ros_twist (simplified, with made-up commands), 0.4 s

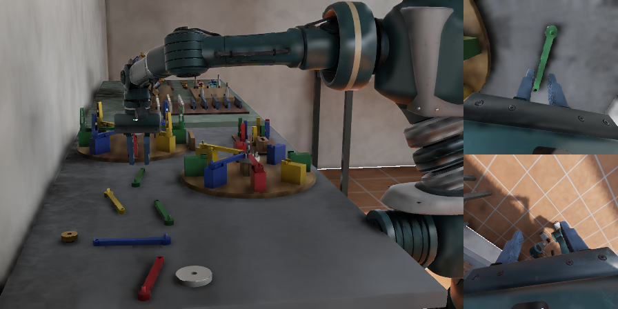R 499 -235 178, 1 0 -100, -46 -89 0, 69. L 310 647 47, 0 0 -100, 10 100 0, 26. Base. Camera -1161 606 427, 96 -13 -24, -13 -99 0

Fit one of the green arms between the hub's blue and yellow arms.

right_twist: {linear: {x: 0.000, y: 0.000, z: 0.000}, angular: {x: 0.00, y: 0.00, z: 0.00}}
right_gripper: {position: 0.069}
left_twist: {linear: {x: 0.000, y: 0.000, z: -0.015}, angular: {x: 0.00, y: -0.01, z: -0.02}}
left_gripper: {position: 0.026}
cmd_vel: {linear: {x: 0.000, y: 0.000}, angular: {z: 0.000}}
